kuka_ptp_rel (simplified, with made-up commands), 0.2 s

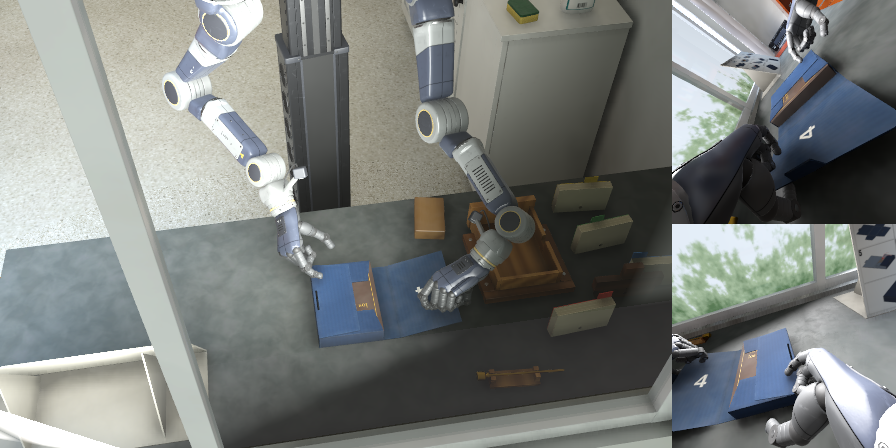R joints -44 -31 20 104 -12 -23 94, 397 -122 50, 37 65 -66, 82 -56 -10, 45, tips 14 6 121, 15 88 122, 6 44 75, -10 40 66, -21 39 60. L joints -3 39 16 39 42 -76 -114, 582 85 21, 24 -20 -95, 0 98 -20, 26, tips 17 -18 107, 16 -75 107, 7 -43 74, -10 -40 66, -21 -39 60. Torso joints 653. Base. Camera 1387 -356 1285, -65 17 -74, 28 96 -3

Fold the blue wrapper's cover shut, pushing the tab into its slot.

R: GRIP(48.2)
R: SET_thumb({thumb_x 0.9, thumb_y 0.1, thumb_z 0.0})
L: PTP_REL {A1 -0.83, A2 -0.62, A3 -0.17, A4 2.95, A5 -0.06, A6 -1.12, A7 2.11}
L: GRIP(19.6)
L: SET_thumb({thumb_x -0.2, thumb_y -2.3, thumb_z -1.0})
L: SET_index({index_x 0.6, index_y 2.5, index_z -0.5})
